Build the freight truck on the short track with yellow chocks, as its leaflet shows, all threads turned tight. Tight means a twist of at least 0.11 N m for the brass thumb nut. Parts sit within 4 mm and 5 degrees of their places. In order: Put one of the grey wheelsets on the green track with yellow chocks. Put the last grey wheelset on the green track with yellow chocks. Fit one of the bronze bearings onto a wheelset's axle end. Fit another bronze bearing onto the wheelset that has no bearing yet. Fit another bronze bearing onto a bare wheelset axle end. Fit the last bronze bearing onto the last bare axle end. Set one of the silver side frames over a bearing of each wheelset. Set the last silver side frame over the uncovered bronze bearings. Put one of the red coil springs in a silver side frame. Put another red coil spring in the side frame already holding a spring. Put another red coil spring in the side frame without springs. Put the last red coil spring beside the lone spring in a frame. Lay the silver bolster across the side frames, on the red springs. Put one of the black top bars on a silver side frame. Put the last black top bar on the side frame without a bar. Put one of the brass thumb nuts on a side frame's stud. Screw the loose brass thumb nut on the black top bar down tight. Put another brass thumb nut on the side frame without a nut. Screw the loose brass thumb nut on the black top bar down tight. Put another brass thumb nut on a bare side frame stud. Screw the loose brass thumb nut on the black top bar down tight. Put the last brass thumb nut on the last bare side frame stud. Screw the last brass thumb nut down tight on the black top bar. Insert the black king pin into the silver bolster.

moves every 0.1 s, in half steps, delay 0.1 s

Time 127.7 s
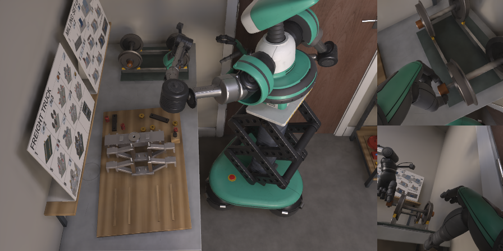C552 R534813610402515486483404524096t515488623i521606624m504606625r487607622l472604602e665811599 L483804573534589530593464499011t515471624i515435625m507455563r490457556l478458551e483744472

L500498510e498490513
L500498510
L501498513
L501500513
L499500512
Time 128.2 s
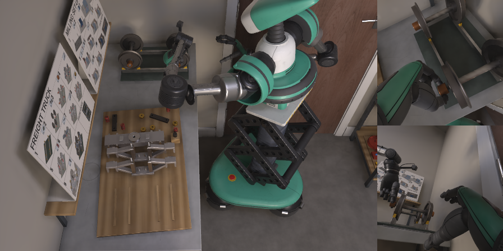C552 R534813610402515486483404524096t515488623i521606624m504606625r487607622l472604602e665811599 L483804576534589530593464499011t515471624i515435625m507455563r490457556l478458551e482742476

L499498509
L501498506
hold
L500498503
hold
Lt502494498i501507498
Lt501498500i501503500
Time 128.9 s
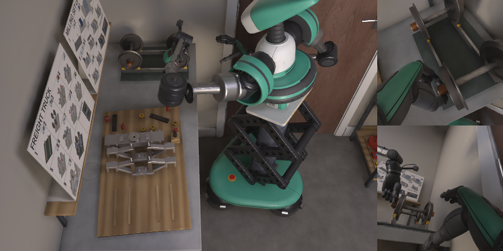C552 R534813610402515486483404524096t515488623i521606624m504606625r487607622l472604602e665811599 L483804577534589531593464499012t514472624i515434626m507455563r490457556l478458551e482742477

Lt500501500i500499500
Lt500501500i500499500
Lt500502500i500498500
Lt500502500i500498500
Lt500505500i500495500m500500501r500501501l500500501
Lt501505500m500501505r500502504l500502504
Lm500501506r500501503l501503504
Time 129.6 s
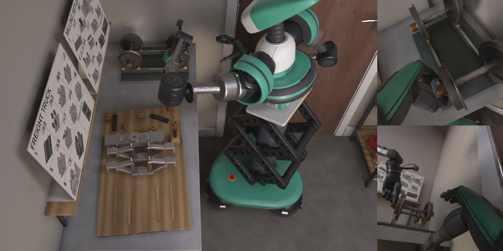C552 R534813610402515486483404524096t515488623i521606624m504606625r487607622l472604602e665811599 L483803577534589531593464499018t513476624i515430626m507455563r490457556l478458551e482741477

Lm500500506r500502506l501501503
L500498497t501501500m499500506r500501504l501502503
L494484488499502502500m499500505r500500504l501502503
L486470478499504502500m500500502r500500503l501501503
L481464465499508502500m500500502
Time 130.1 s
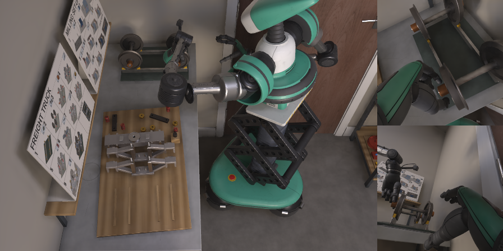C552 R534813610402515486483404524096t515488623i521606624m504606625r487607622l472604602e665811599 L482801576534589530594465498022t515478624i515427626m506456573r490459563l479462557e483741474

L479468451498516503500r500500502
L477476439498524506500l500500501
L475484431498530506500r500500501
L474488425497534508500
L474488423497536508500l500499501
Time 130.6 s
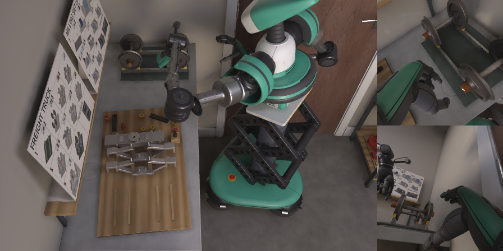C552 R534813610402514486483404524096t515488623i521606624m504606625r487607622l472604602e665811599 L475795560535591522593469479022t515478624i515427626m506456574r490459566l479462559e491749457

L475488421497536508500
L476486419499536509500
L477486415501536508500
L478484413504536508500
L479484409504536508500e558552463
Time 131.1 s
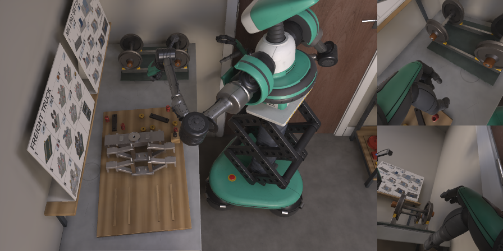C552 R534813610402514486483404524096t515488623i521606624m504606625r487607622l472604602e665811599 L468791537533594511583476449022t515478624i515427626m506456574r490459566l479461560e506760441

L480484407504538508500
L483484407503538510500
L485486404502536511500
L489486401502534511500
L492488401500536510500
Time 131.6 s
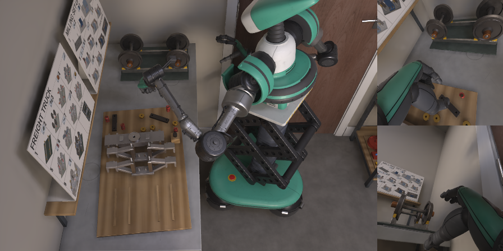C552 R534813610402515486483404524096t515488623i521606624m504606625r487607622l472604602e665811599 L463787511527596505562486423022t515478624i515427626m506456574r490459566l479461560e519772435

L493490399499536512500e526526494
L491490398501534513500e518524498
L491490395502534511500e516520499
L489490394502536511500
L489494394501534513500e506488495
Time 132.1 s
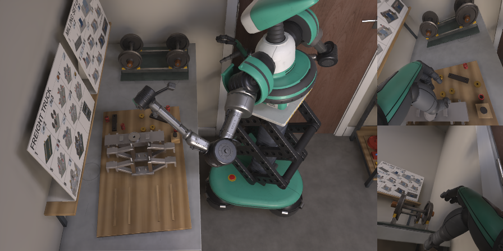C552 R534813610402515486482404524096t515488623i521606624m504606625r487607622l472604602e665811599 L461784486517598501538494408022t515479624i515427626m506456574r490459566l479461560e525777434

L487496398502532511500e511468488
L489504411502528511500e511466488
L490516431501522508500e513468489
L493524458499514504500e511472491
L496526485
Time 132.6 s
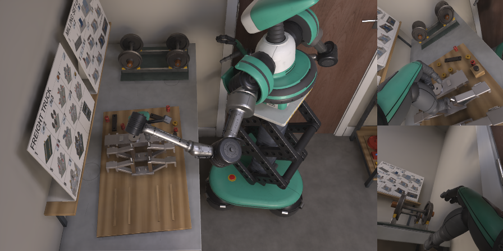C552 R534813610402514486483404524096t515488623i521606624m504606625r487607622l472604602e665811599 L457786461507600502512501401022t515479624i515427626m506456574r490459566l479461560e528772431

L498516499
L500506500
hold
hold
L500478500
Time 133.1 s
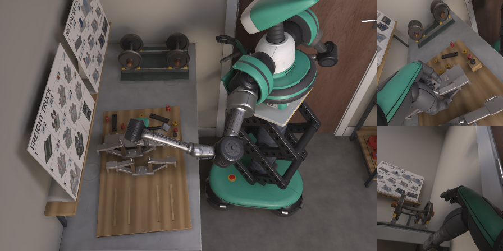C552 R534813610402515486483404524096t515488623i521606624m504606625r487607622l472604602e665811599 L457789459506600501510500400022t515479624i515427626m506456574r490459566l479461560e530770430

L496460502
L470466511502498501500
L445486520502496501500
L447510519
L465526515498502499500
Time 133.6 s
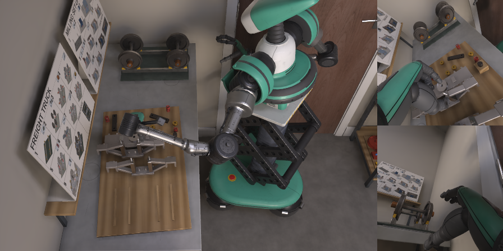C552 R534813610402514486483404524096t515488623i521606624m504606625r487607622l472604602e665811599 L451783461506600502511501401022t515479624i515427626m506456574r490459566l479461560e523767432

L485528507
L499524502
L503514500
hold
hold
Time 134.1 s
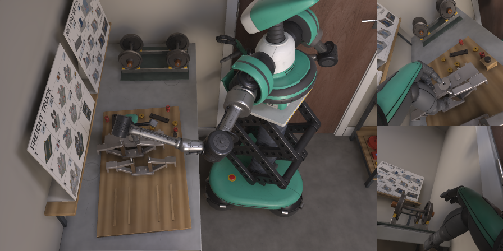C552 R534813610402515486483404524096t515488623i521606624m504606625r487607622l472604602e665811599 L446789463507600501510500401022t515479624i515427626m506456574r490459566l479461560e521765433

L499520502500500503500
L499540502
L500548500
L500548500e511510498
L500544500e508512499
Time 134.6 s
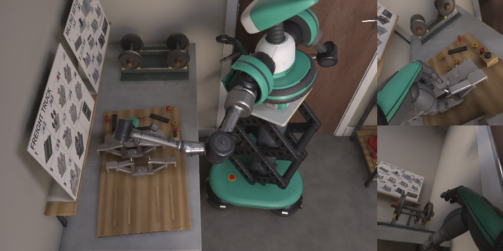C552 R534813610402515486483404524096t515488623i521606624m504606625r487607622l472604602e665811599 L446798463506600501511500401022t515479624i515427626m506456574r490459566l479461560e523767432

L502538501
L504528501
L504516501
hold
L503502500
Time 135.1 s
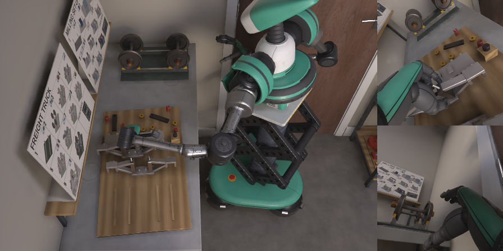C552 R534813610402515486483404524096t515488623i521606624m504606625r487607622l472604602e665811599 L447806463505600501511501401022t515479624i515427626m506456574r490459566l479461560e525768432

hold
hold
Lt500498500i500504500
Lt500496500i500506500
Lt500496500i500506500
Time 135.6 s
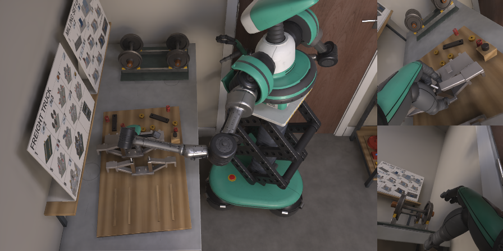C552 R534813610402515486483404524096t515488623i521606624m504606625r487607622l472604602e665811599 L447806463505600501511501401018t515477624i515430626m506456574r490459566l479461560e525768432

Lt500496500i500506499
Lt500496500i500506499
Li500506500
Lt500496500i500499500
Lt500499500i500501500
Lt500492498i501509497m500500499r500500499l500500499
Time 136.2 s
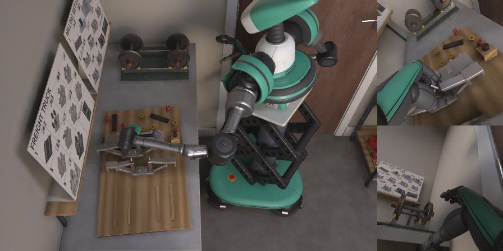C552 R534813610402515486483404524096t515488623i521606624m504606625r487607622l472604602e665811599 L447806463505600501511501401011t515472624i515435626m506456574r490459566l479461560e525768432

Lt501484495i503518494m500500497r500500497l500500497
L500498500t502479493i504523492l501500497
L500488500m500500497r500500497
L500474500499500502500t502479493i503522492m500500497r500500497l501499498
L502460501500500507500m500500497l500500498
L504452505499500512500m500500497r500500497l500500498
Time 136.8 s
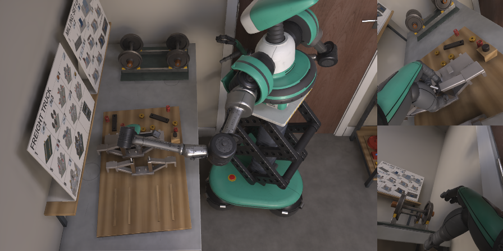C552 R534813610402515486482404524096t515488623i521606624m504606625r487607622l472604602e665811599 L447803463505600501510500401009t516471624i515438625m506456570r490459562l479460556e525768432

L504448518498500513500m500500497r500500497l500500498
L506444536498502513500
L508454565m500500497r500499497l500499498e496502502
L510466590500504503500e487502505
L512472601502504501500t499477492m500500497l500499498
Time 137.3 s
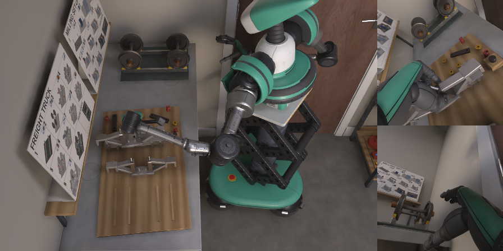C552 R534813610402515486483404524096t515488623i521606624m504606625r487607622l472604602e665811599 L448791473496600500509500400009t518471624i515438625m506456567r490459558l479460553e525768432

L512474604502504501500m500500497r499499499
L514474605502504501500
L514474605
L514476605501502498500t498477492m500500497r500499499l500499499
L512478604
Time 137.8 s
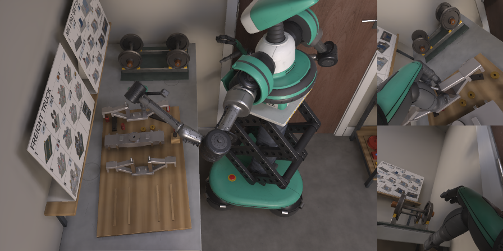C552 R534813610402515486482404524096t515488623i521606624m504606625r487607622l472604602e665811599 L451785502496600500506500400009t517471624i515438625m506455565r490458556l478459551e516763435

L512478604502502501500
L512478604
L511480606500502503500
L509480605
L508478606
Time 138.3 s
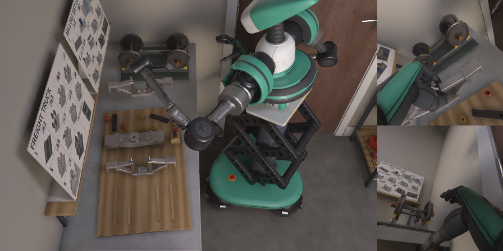C552 R534813610402515486482404524096t515488623i521606624m504606625r487607622l472604602e665811599 L454781528497600500504500400009t517471624i515438625m506455563r490457556l478458550e504758442

L506478605502500501500
Re501500498 L505478604e448464563
L504476606e450462570
L502472604500500503500e457458575
L502474604499500502500e458464583
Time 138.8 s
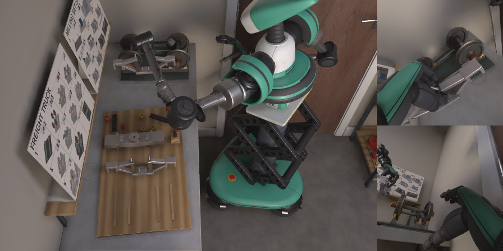C552 R534813610402515486482404524096t515488623i521606624m504606625r487607622l472604602e665811599 L456776560498600500504500400009t516471624i515438625m506455563r490457556l478458550e487747464

L499474605e465466588
L501478606e472470588
L504478606e479474588
L506480605e486472593
L509484605
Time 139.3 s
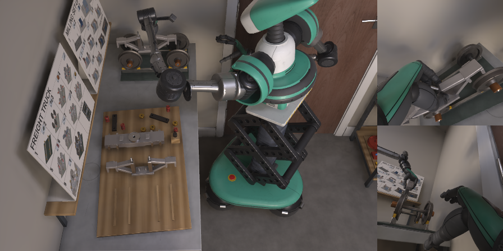C552 R534813610402515486482404524096t515488623i521606624m504606625r487607622l472604602e665811599 L457771586498600499504499400009t516471624i515438625m506455563r490457556l478458550e480740484

L511486606502500504500
L512490604
L512494601502502504500
L512510594e516498585
L510532576502500504500e513504568
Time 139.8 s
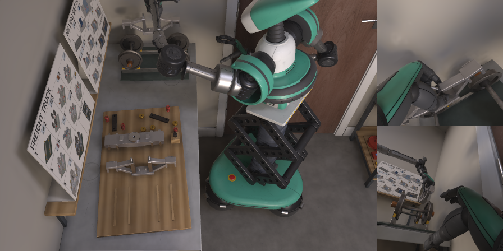C552 R534813610402515486483404524096t515488623i521606624m504606625r487607622l472604602e665811599 L461769615497600499503499400009t516471624i515438625m506455563r490457556l478458550e480736511

L504554540e503516527
L499568504
L496562488
L498548486
L498534489
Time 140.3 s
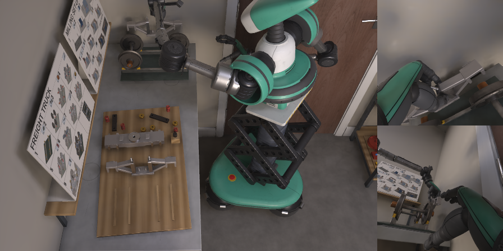C552 R534813610402515486482404524096t515488623i521606624m504606625r487607622l472604602e665811599 L462786624496600500503500400009t516471624i515438625m506455563r490457556l478458550e480742518

L500526493
L501512496
L500500497500500503500t499477492
hold
hold
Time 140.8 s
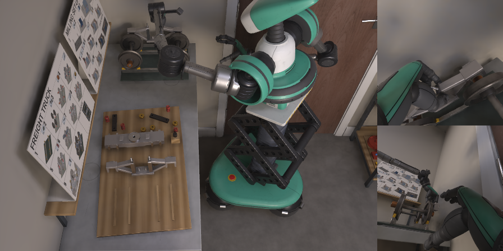C552 R534813610402515486482404524096t515488623i521606624m504606625r487607622l472604602e665811599 L462791623496600500503500400009t516471624i515438625m506455563r490457556l478458550e479744516

hold
hold
L500500497496502499500
L498506496494502498500
L498510499497502498500
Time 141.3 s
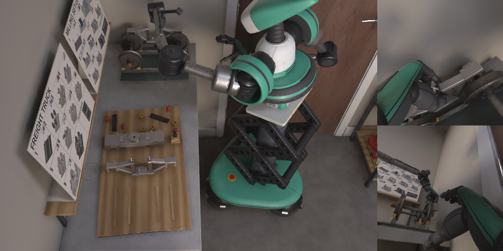C552 R534813610402515486482404524096t515488623i521606624m504606625r487607622l472604602e665811599 L462792622497600497502498400009t515471624i515438625m506455563r490457556l478458550e480745517

L500512500498500499500
L501512498
L501512498
L501510498e499502502
L501510498e500496500
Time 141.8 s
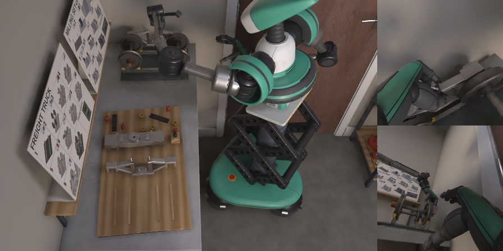C552 R534813610402515486482404524096t515488623i521606624m504606625r487607622l472604602e665811599 L462797622498600497502497400009t515471624i515438625m506455563r490457556l478458550e479747518

L502506497
L501504491
L503498490
L503496490
L500498493
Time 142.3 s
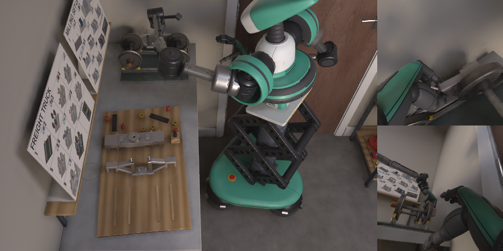C552 R534813610402515486482404524096t515488623i521606624m504606625r487607622l472604602e665811599 L462798621498600497502497400009t515471624i515438625m506455563r490457556l478458550e479747516

L501502496
L501504496
L501506496
hold
hold
